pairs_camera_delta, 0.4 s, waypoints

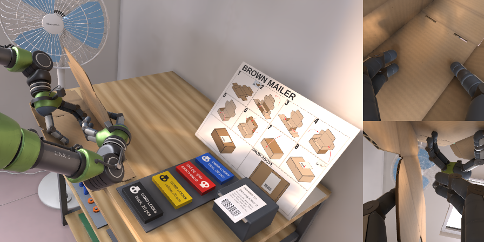R -242 -4 917, -53 -41 74, -83 43 -36, 39, tips 0 -30 146, 12 26 147, -12 26 147. L -341 28 999, 62 73 28, -32 56 -76, 82, tips 0 51 145, 12 -48 147, -12 -47 147. Base. Camera 1433, 15 -82 -56

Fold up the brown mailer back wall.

R: position x=+31 y=-5 z=+22 rotation rx=-13.7 ry=-5.6 rz=+6.4 grip=+1 thumb thumb_x=+0 thumb_y=+2 thumb_z=-2 index index_x=+0 index_y=+3 index_z=+0 middle middle_x=+0 middle_y=+3 middle_z=+0 | L: position x=+0 y=+5 z=+5 rotation rx=+0.4 ry=-0.2 rz=+0.5 grip=-16 thumb thumb_x=+0 thumb_y=-9 thumb_z=+1 index index_x=+0 index_y=+0 index_z=+0 middle middle_x=+0 middle_y=-4 middle_z=+1
